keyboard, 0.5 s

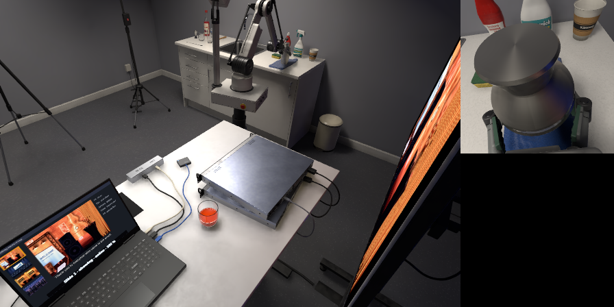R 567 846 2689, 46 58 67, 83 0 -56, 87. Base. Camera 927, 1 62 79, 100 -1 0

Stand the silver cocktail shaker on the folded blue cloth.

> z37
